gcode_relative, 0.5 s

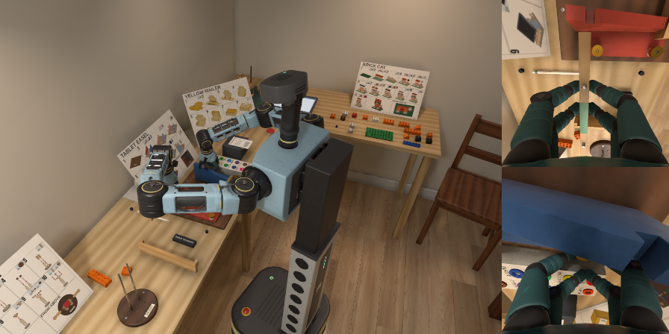R 553 -145 51, 11 -24 -97, 90 43 0, 19, tips 18 -19 130, 19 17 130, -19 5 130, -19 -5 130. L 485 200 162, 4 1 -100, -97 -26 -4, 5, tips 20 9 130, 19 -12 131, -19 -12 130, -19 9 130. Base. Camera -407 903 1212, 43 -64 -64, -82 -57 1

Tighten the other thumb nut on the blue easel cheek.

T1 G91 G1 X-4.6 Y-1.2 Z-0.4 A0.1 B-0.1 C-16.1 S4.3
T1 M100 (ring) 0.0 -0.1 1.1
T2 G91 G1 X0.0 Y0.0 Z0.0 A0.0 B0.0 C0.0 S0.0
